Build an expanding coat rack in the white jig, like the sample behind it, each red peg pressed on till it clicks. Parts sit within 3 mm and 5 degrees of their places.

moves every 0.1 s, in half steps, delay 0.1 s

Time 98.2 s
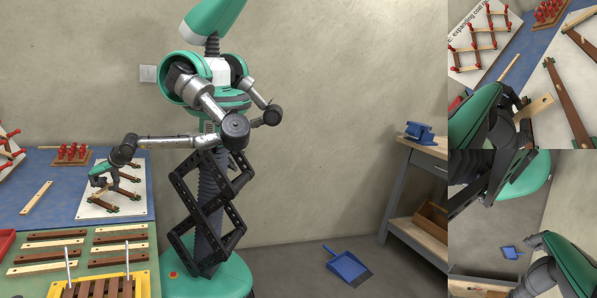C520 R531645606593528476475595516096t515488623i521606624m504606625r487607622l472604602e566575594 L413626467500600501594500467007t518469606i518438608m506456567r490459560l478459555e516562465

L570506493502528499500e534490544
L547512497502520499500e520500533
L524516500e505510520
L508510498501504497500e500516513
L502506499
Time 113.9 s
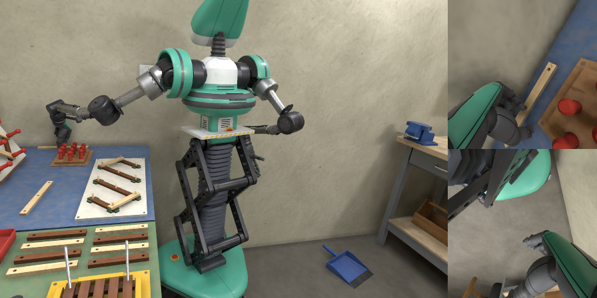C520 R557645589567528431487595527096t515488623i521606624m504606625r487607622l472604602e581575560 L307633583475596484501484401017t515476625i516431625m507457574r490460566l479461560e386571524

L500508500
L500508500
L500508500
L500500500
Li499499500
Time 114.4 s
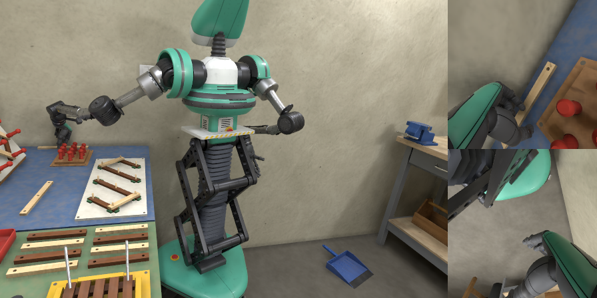C520 R557645589567528431487595527096t515488623i521606624m504606625r487607622l472604602e581575560 L307635584475596485501484401016t515476625i516432625m507457574r490460566l479461560e387571525

Li499499500
hold
hold
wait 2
L506500504
L513500505
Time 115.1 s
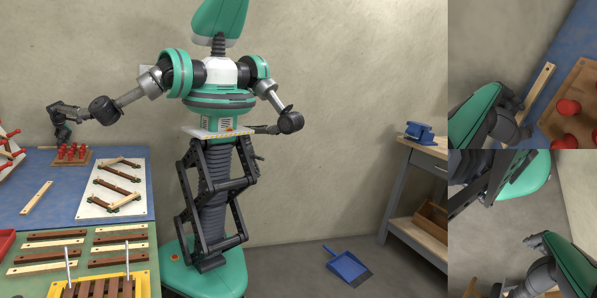C520 R557645589567528431487595527096t515488623i521606624m504606625r487607622l472604602e581575560 L308635584475596484501484401017t515476625i515431625m507457574r490460566l479461560e387571525

L522502505
L528502509
L536500511
L543502511i501499500
L546502513
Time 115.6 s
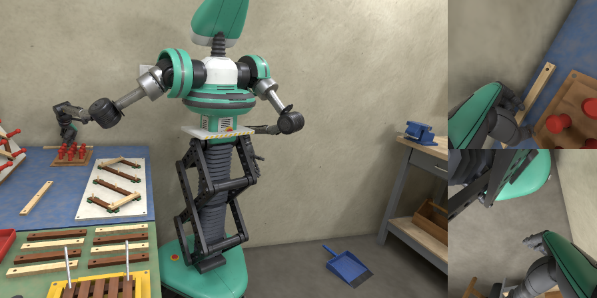C520 R557645589567528431487595527096t515488623i521606624m504606625r487607622l472604602e581575560 L316635586475595484501484401016t515476625i515431625m507457574r490460566l479461560e389572519

L549502514
L551502513500502500500i500499501
L551502513
L551502513
L551502513
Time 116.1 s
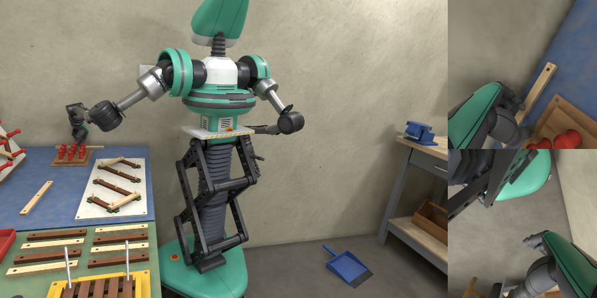C520 R557645589567528431487595527096t515488623i521606624m504606625r487607622l472604602e581575560 L329635590474595485500484401016t515476625i515431626m507457574r490460566l479461560e393573511

L551502513i500498500
L549502514
L549502514
L551502513
L552502515
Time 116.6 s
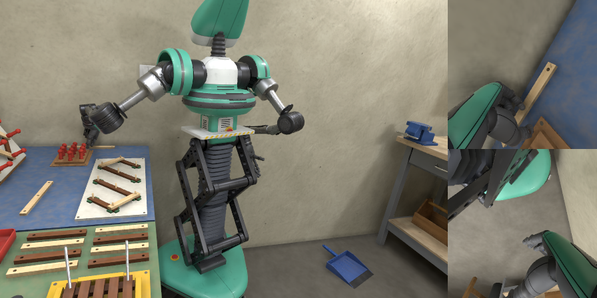C520 R557645589567528431487595527096t515488623i521606624m504606625r487607622l472604602e581575560 L342635593474595485500484401017t515476625i515431625m507457574r490460566l479461560e396574507

L552502515
L551502513
L551502513i499499500
L551502513
L552502515
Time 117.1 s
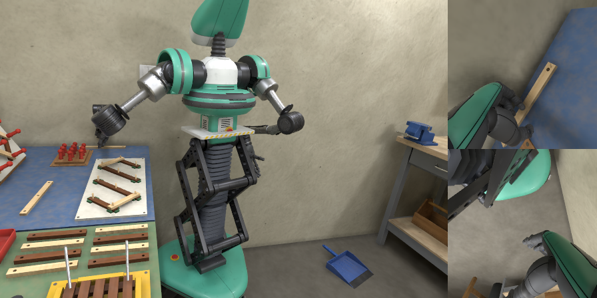C520 R557645589567528431487595527096t515488623i521606624m504606625r487607622l472604602e581575560 L355635597474595485500484401017t515476625i515430625m507457574r490460566l479461560e399575504

L550502516
L549502514
L551502513
L551502513
L550502507i501500500
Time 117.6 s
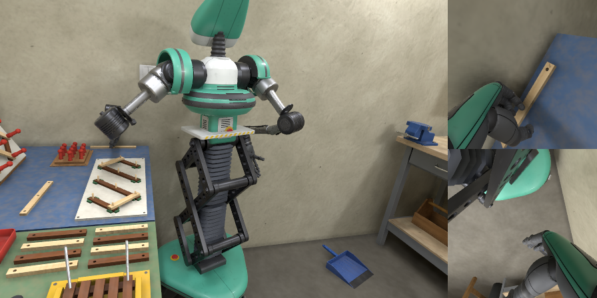C520 R557645589567528431487595527096t515488623i521606624m504606625r487607622l472604602e581575560 L368635600474595485500484401017t515476625i514430625m507457574r490460566l479461560e402578504

L547502497
L537502480
L523502465
L513502458
L510502460
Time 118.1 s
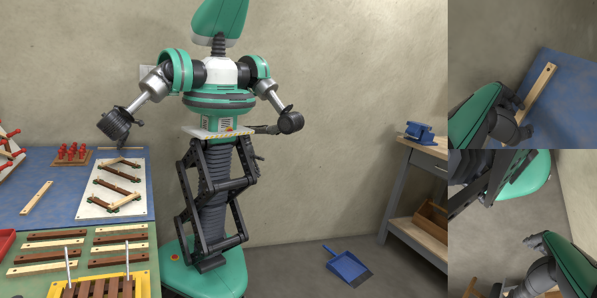C520 R557645589567528431487595527096t515488623i521606624m504606625r487607622l472604602e581575560 L376635595474595485500485401017t515476625i515430625m507457574r490460566l479461560e405576497

L507502468
L503502474
L501502484i500500501
hold
hold
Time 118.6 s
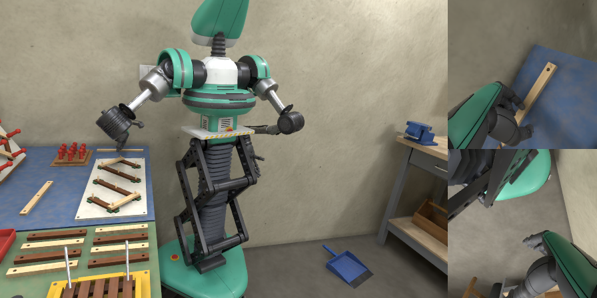C520 R557645589567528431487595527096t515488623i521606624m504606625r487607622l472604602e581575560 L378634590474595485500485401017t515476625i515430626m507457574r490460566l479461560e407573492

L499504498499498498500i500501500
hold
L500498500500500500500
L499488498
L497474499498500501500i500501499
L497458499
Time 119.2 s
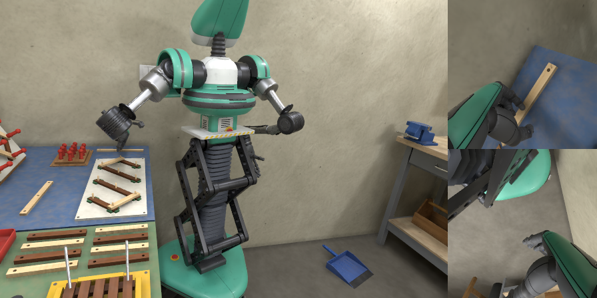C520 R557645589567528431487595527096t515488623i521606624m504606625r487607622l472604602e581575560 L378633589474596485501485401017t515476625i515431626m507457574r490460566l479461560e407572492

L498448501
L498462501i500499500
L500484500
hold
hold
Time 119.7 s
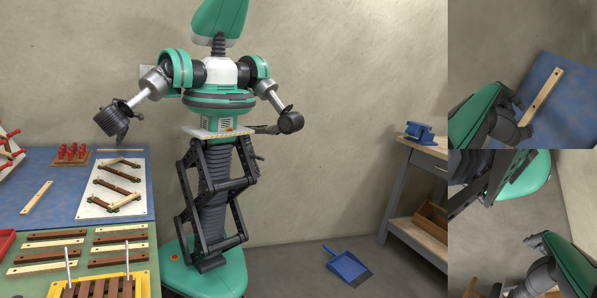C520 R557645589567528431487595527096t515488623i521606624m504606625r487607622l472604602e581575560 L377625589474595485501484401017t515476625i515431625m507457574r490460566l479461560e406570491

hold
hold
hold
L499500498
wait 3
Lt500501500i500499501
Lt500507501i500494501
Lt499519502i499482502
Lt500526501i500475501
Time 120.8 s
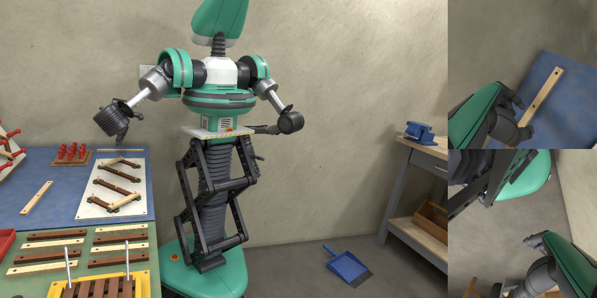C520 R557645589567528431487595527096t515488623i521606624m504606625r487607622l472604602e581575560 L377625589474595484501484401027t515482626i515424627m507457574r490460566l479461560e406570491

Lt500526498i500471497
Lt501517497
Lt500512497i500489497
hold
hold
